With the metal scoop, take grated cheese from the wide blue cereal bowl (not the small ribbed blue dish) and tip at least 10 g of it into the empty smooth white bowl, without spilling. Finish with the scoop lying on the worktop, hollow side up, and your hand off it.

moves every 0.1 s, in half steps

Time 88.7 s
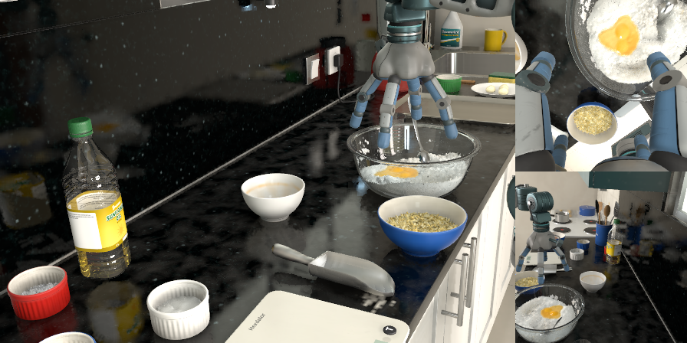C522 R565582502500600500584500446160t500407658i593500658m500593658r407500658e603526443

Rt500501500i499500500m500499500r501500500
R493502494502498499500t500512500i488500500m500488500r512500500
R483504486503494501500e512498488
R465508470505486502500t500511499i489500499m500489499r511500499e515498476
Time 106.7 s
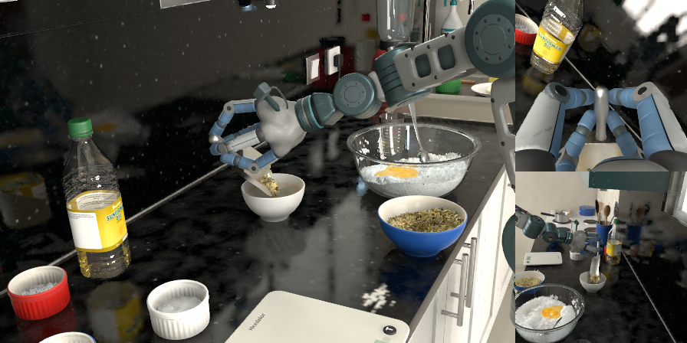C522 R482581490410533529534511593026t500476657i525500657m500522657r478500657e581530424

R539470539473516547500i471494484m503473483r528494483
R546472539474514546500i471494484m503473483r528494483
R548476535475510548500i471494484m503473483r528494483
R550480528477506552500t501519491i471494484m503473484r528494483
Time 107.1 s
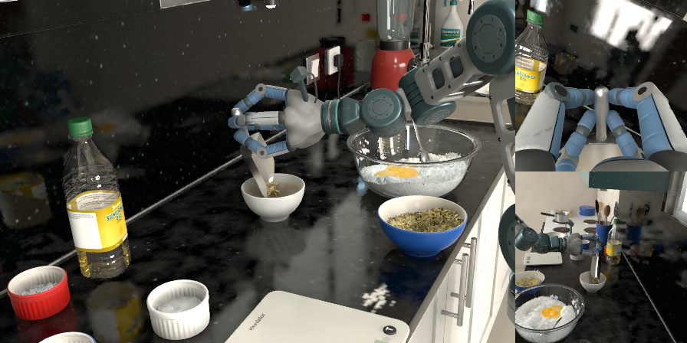C522 R491574498406507534534541585027t500476657i525500657m500522656r478500657e583532432

R549488527482504549500i471494484m503473484r527494483
R543492523487502545500i471494484m503473484r527494483
R529494516492500536500t501520490i471494484m503473484r527494483e500560544
R520498511495498524500i471494485m503473484r527494484
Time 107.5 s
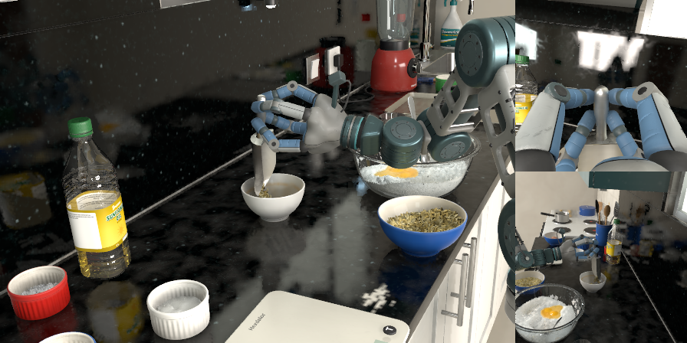C522 R500571503409481538520559578027t500476657i525500657m500522656r478500656e585541446

R538500488498496514500i471494484m503473484r527494484
R576502475i471494484m503473484r527494484e559552426
R573500468t501519491i471494484m503473484r527494484e564544422
R499498503i471494484m503473484r527494484e510526469
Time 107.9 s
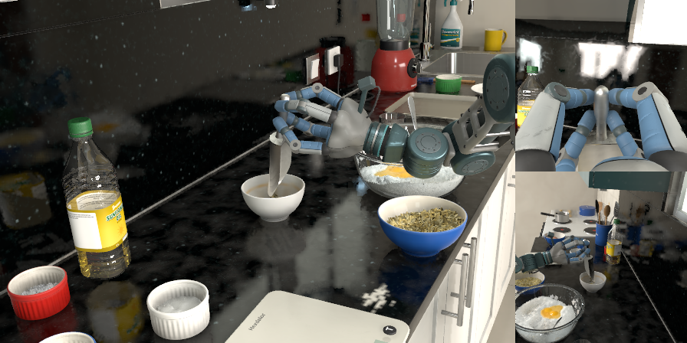C522 R512571498410475536514561578027t500476657i525500657m500522656r478500656e593551435

R443502529i471494484m503473484r527494484e470514502
R493504505i471494484m503473484r527494484
R559496476i471494484m503473484r527494484
R530494489i471494484m503473484r527494484
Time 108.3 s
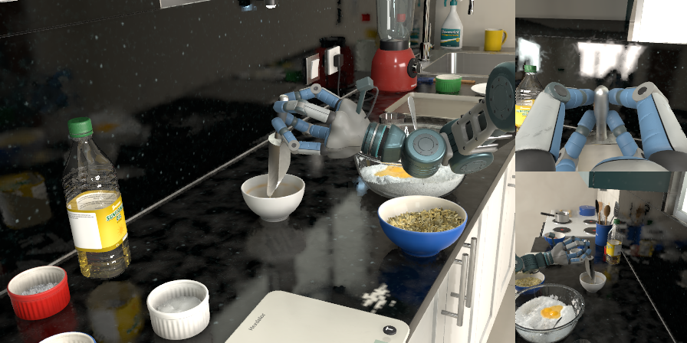C522 R512571499410475536515561578027t500476657i525500657m500522656r478500656e594552434

R461502515i471494484m503473484r527494484
R453504517i471494484m503473484r527494484
R487496506i471494484m503473484r527494484
Ri471494484m503473484r527494484
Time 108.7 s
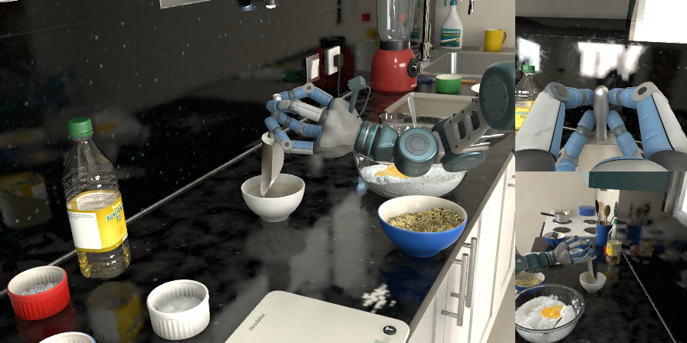C522 R507571501410476536515561578027t500476657i525500657m500522656r478500656e591552435

Ri471494484m503473484r527494484
Ri471494484m503473484r527494484
Ri471494484m503473484r527494484
R503500501i471494484m503474484r527494484
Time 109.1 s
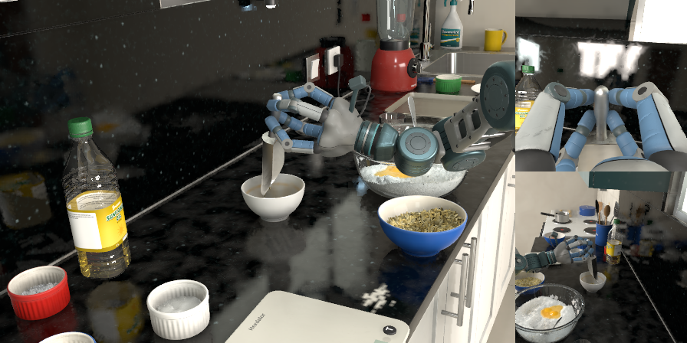C522 R507571501410476536515561578027t500476657i525500657m500522656r478500656e591552435

Ri471494484m503474484r527494484
Ri471494484m503474484r527494484
Ri471494484m503474484r527494484
Ri471494484m503474485r527494484
R500498500i471493484m503474485r527494484
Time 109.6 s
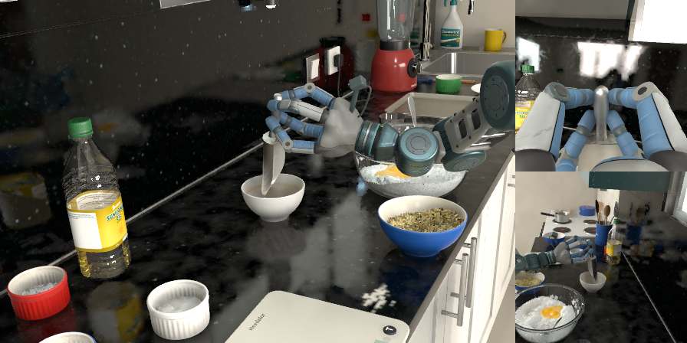C522 R507571501410476536515561578027t500476657i525500657m500522656r478500656e591552435

R494494501498500496500i471493484m503474485r527494484
R486488504496502491500i471493484m503474485r527494484
R473478508492502482500i471493484m503474485r527494484
R457470510491504474500i471493484m503474485r527493484
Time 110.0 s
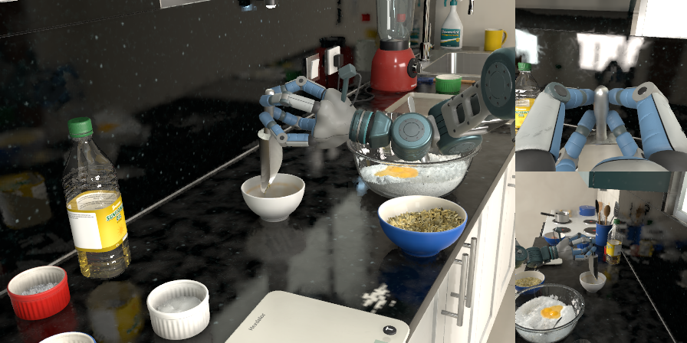C522 R502568503408486538521562575027t500476657i525500657m500522656r478500656e590547432

R444464516486504464500i471493484m503474485r527493484
R435464520483506457500i471493484m503474485r527493484
R433468527480508454500i471493484m503474485r527493484
R432478530479508452500i471493484m503474485r527493484
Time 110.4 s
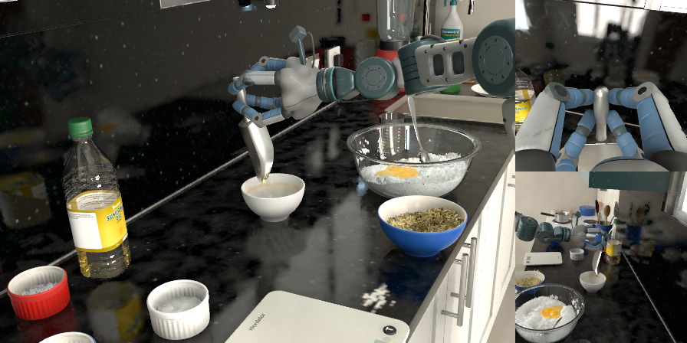C522 R489563508410518541543562566027t500476657i525500657m500522656r478500656e583537425

R431492533478508451500i471493484m503474485r527493484
R431506533478508451500i471493484m503474485r526493484
R443520521476508451500i471493484m503474485r526493484
R457530506478508455500i471493484m503474485r526493484
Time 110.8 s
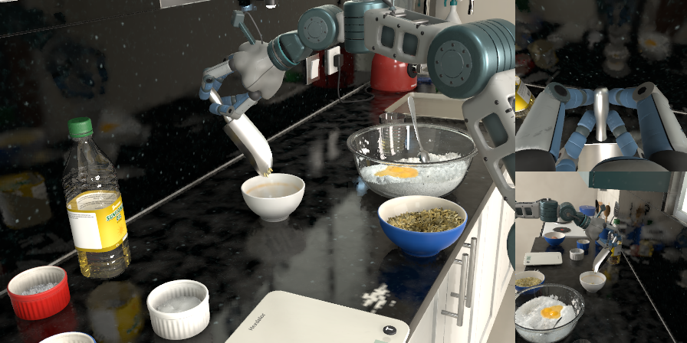C522 R477565513423551539564554555027t500476657i525500657m500522656r478500656e572539434

R479536481480508461500i471493484m503474485r526493484
R498542457482508464500i471493484m503474485r526493484
R519546435483508466500i471493484m503474485r526493484
R531550423484508468500i471493484m503474485r526493484
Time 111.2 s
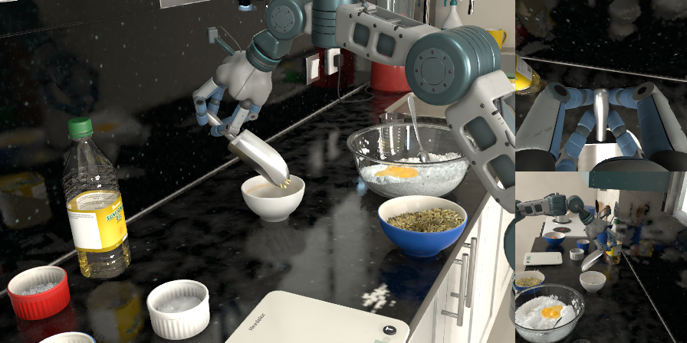C522 R477576503445577533581540543027t500476657i525500657m500522656r478500656e565541435

R539554415484508470500i471493484m503474485r526493484
R544556413484508470500i471493484m503474485r526493484
R549558413483508471500i471493484m503474485r526493484e502496445
R550560415483506471500i471493484m503474485r526493484e502498449
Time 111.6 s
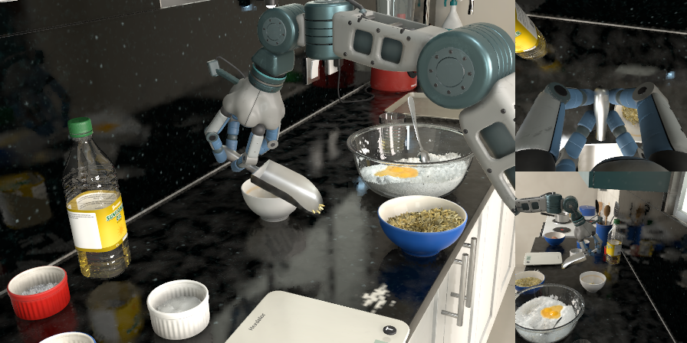C522 R487589485463590525590527534027t500476657i525500657m500522656r478500656e565538423

R552562416482506473500i471493484m503474485r526493484e508494453
R556562419480506478500i471493484m503475486r526493485e515490460
R557562422478506484500i471493484m504475486r526493485
R555562427477506488500i471493484m504475486r526493485
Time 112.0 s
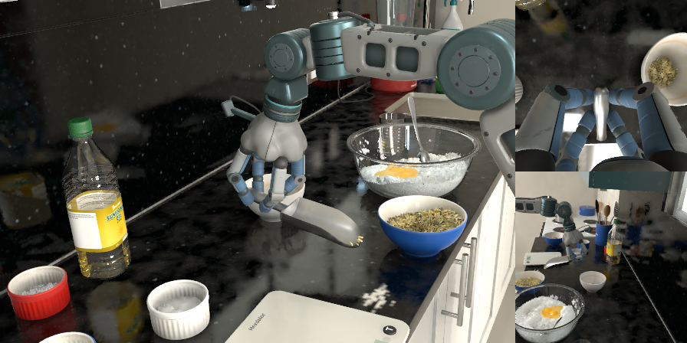C522 R498602467477596513594519526027t500476657i525500657m500522656r478500656e568536414

R549560437477506493500i471493484m504475486r526493485
R543558448476504495500i471493484m504475486r526493485
R531554462479502496500i471493484m504475486r526493485
R520550476483502497500i471493484m504475486r526493485
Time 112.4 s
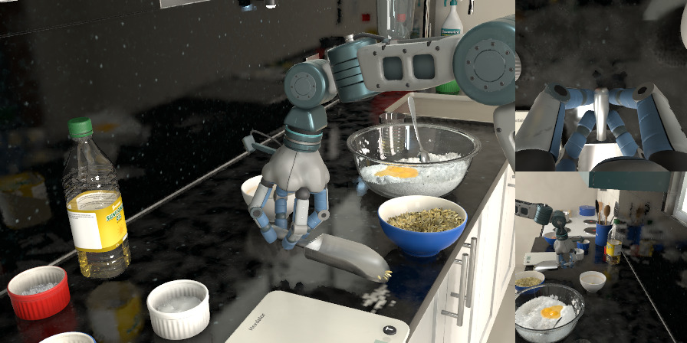C522 R506614457480598499596520521027t500476657i525500657m500522657r478500656e572535412

R510540489488500497500i471493484m504475486r526493485
R505530498i471493484m504475486r526493485
R501520502496500500500i471493484m504475486r526493485
R499510498i471493484m504475486r526493485
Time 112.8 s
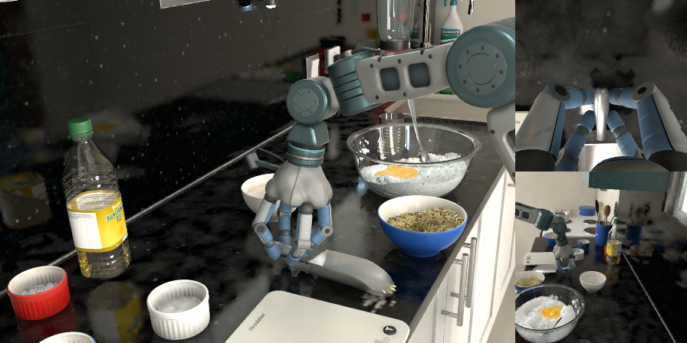C522 R507620456480598494596520520027t500476657i525500657m500522657r478500656e571536414

R500504500i471493484m504475486r526493485
R500502500499500498500i471493484m504475486r526493485
R500500500i471493484m504475486r526493485
Ri471493484m504475486r526493485
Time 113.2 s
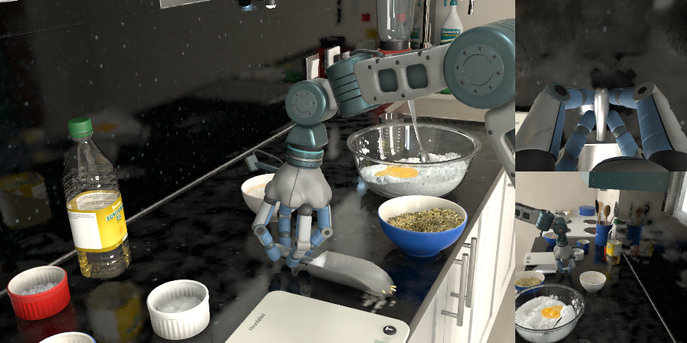C522 R507621456481598494596520519027t500476657i525500657m500522657r478500656e571537415

Rt501518491i473497486m503477487r524497487
Rt500508497i487497495m502489495r511497495
Rt500499500i501500500m500501500r499500500
Rt500497500i503500500m500503500r497500500
Rt500496500i504500500m500504500r496500500
Rt500492500i508500500m500509500r491500500
Rt500492500i508500499m500509500r490500500
